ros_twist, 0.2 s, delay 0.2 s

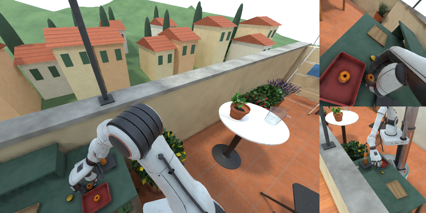R 350 485 792, -1 0 -100, -21 98 0, 20, tips 22 46 176, 34 88 178, 9 87 178, -14 57 88, -30 57 79. Base. Camera 26 142 1565, 77 -16 -62, -20 -98 0

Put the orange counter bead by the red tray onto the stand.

twist: {linear: {x: -0.003, y: 0.001, z: 0.236}, angular: {x: 0.00, y: 0.00, z: 0.00}}
gripper: {position: 0.006}
thumb: {thumb_x: 0.000, thumb_y: 0.000, thumb_z: 0.000}
index: {index_x: 0.000, index_y: 0.000, index_z: 0.000}
middle: {middle_x: 0.000, middle_y: 0.000, middle_z: 0.000}
ring: {ring_x: 0.000, ring_y: 0.000, ring_z: -0.007}
little: {little_x: 0.000, little_y: 0.001, little_z: -0.006}
cmd_vel: {linear: {x: 0.000, y: 0.000}, angular: {z: 0.00}}
